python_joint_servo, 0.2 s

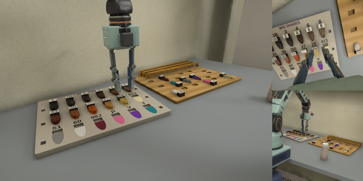R joints -15 40 -5 81 3 59 21, 595 116 74, 1 0 -100, -20 -98 0, 36. Torso joints 352. Base. Camera 156 405 275, 73 -56 -40, -62 -78 -4
arm.servo_j([-0.255, 0.692, -0.082, 1.411, 0.061, 1.034, 0.358])
arm.gripper.move(0.036)
torso.move(0.352)
base.move(0.000, 0.000, 0.000)

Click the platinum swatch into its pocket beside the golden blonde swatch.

arm.servo_j([-0.215, 0.606, -0.086, 1.536, 0.059, 0.997, 0.310])
